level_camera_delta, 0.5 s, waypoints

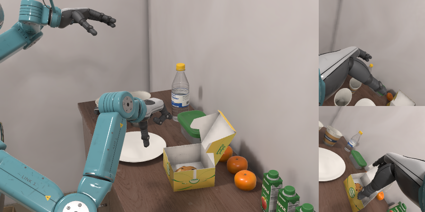R -10 627 1182, 25 92 29, 59 -38 71, 68, tips 15 -9 124, 15 103 125, 6 44 74. L -180 406 1448, 86 36 -36, -40 3 -92, 96, tips 15 12 123, 21 -106 124, 4 -106 125. Camera 799, 0 43 90, 100 1 0

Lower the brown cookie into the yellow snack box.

R488493498505504497500t500499500i500500500m500500500 L500500500500500500500
